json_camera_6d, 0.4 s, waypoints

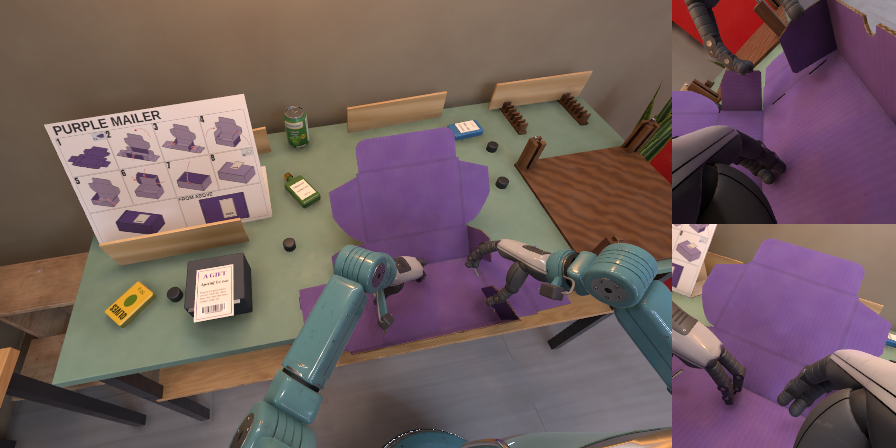R 281 109 674, -40 62 67, -19 -78 60, 67, tips 15 6 125, 21 87 125, 4 88 125. L 136 139 761, -1 52 86, -85 44 -27, 91, tips 15 6 125, 21 -100 125, 3 -100 125. Base. Camera 1517, -4 -59 -81
{"right": {"position": [0.281, 0.109, 0.674], "rotation": [-0.895, -0.108, -0.432, -0.195, -0.776, 0.600], "gripper": 0.067, "thumb": [0.015, 0.006, 0.125], "index": [0.021, 0.087, 0.125], "middle": [0.004, 0.088, 0.125]}, "left": {"position": [0.136, 0.139, 0.761], "rotation": [0.519, 0.733, -0.439, -0.855, 0.440, -0.275], "gripper": 0.091, "thumb": [0.015, 0.006, 0.125], "index": [0.021, -0.100, 0.125], "middle": [0.003, -0.100, 0.125]}, "base": [0.000, 0.000, 0.000]}

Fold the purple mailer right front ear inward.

{"right": {"position": [0.259, 0.153, 0.652], "rotation": [-0.966, -0.025, -0.257, -0.184, -0.632, 0.753], "gripper": 0.067, "thumb": [0.015, 0.005, 0.125], "index": [0.021, 0.087, 0.125], "middle": [0.004, 0.087, 0.125]}, "left": {"position": [0.135, 0.147, 0.767], "rotation": [0.515, 0.732, -0.446, -0.857, 0.425, -0.292], "gripper": 0.091, "thumb": [0.015, 0.006, 0.124], "index": [0.021, -0.100, 0.125], "middle": [0.005, -0.100, 0.126]}, "base": [0.000, 0.000, 0.000]}
